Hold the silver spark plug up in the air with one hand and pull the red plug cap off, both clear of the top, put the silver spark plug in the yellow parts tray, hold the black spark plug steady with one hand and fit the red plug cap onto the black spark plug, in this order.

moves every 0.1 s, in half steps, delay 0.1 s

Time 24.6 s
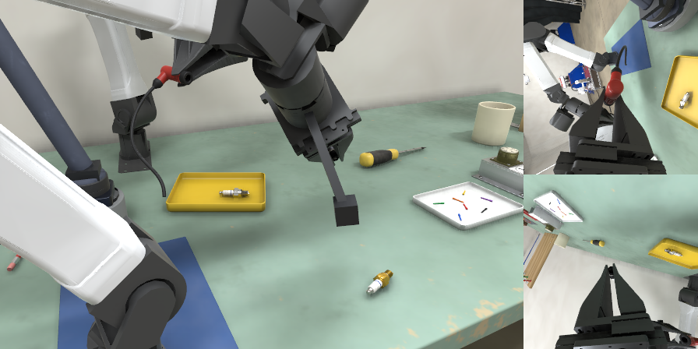C524 R523548364525560576412547492009 L465523392491547412517587545019

R465450514512440465500 L567510478497500490500
R467450514512440465500 L600526469495500488500
R467454514512440465500 L626538460495502486500
R463460518512436465500 L631544455495500486500
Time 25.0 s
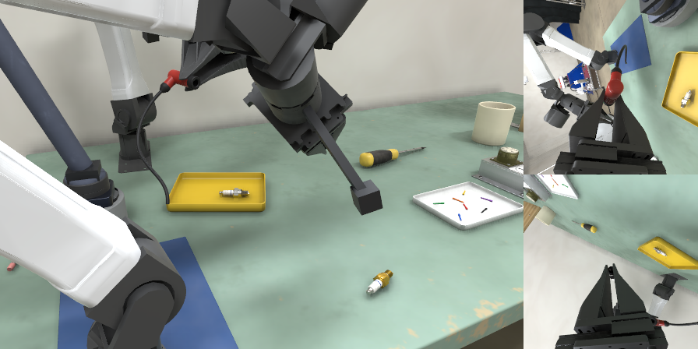C524 R519544365515555582423558475009 L473526389491548413517587546019

R458464525512434467500 L623544456495500488500
R454468527512434467500 L611538455497498492500
R456474525512440469500 L597532455498496496500
R465480520 L583522458
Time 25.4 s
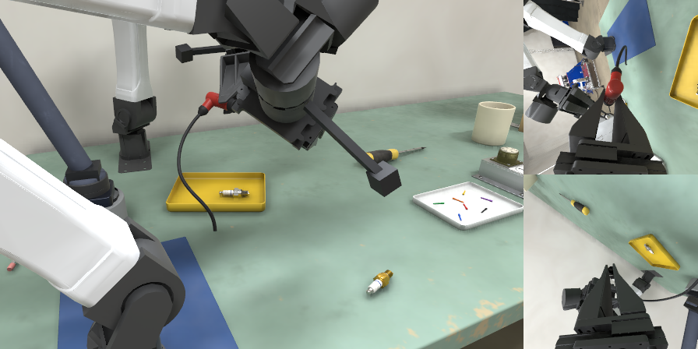C524 R515542367501552586439568459009 L487533383491548413518587546019

R477484514507470487500 L570514463500498498500
R487484509 L552506472
R494484506506490498500
hold
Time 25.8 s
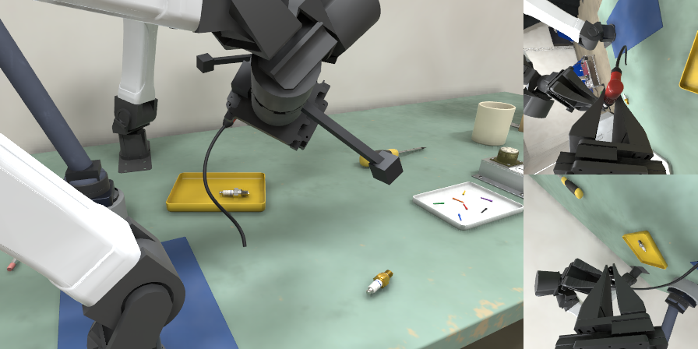C524 R512542368493551586448572454009 L494535379492547412518587545019

L511500491
hold
hold
R500486504
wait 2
